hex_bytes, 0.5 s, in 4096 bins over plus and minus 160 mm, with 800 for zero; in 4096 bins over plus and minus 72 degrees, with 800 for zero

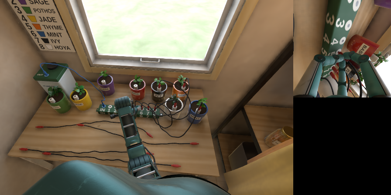R -73 704 481, 20 66 73, 24 -75 62, 2, tips 0 -4 145, 9 5 151, -11 6 150. Base. Head 41 52. Camera 764, 0 78 62, 100 0 0

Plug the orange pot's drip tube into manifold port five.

7FA77987A800800800D66800800800800800800800800800800800800800800
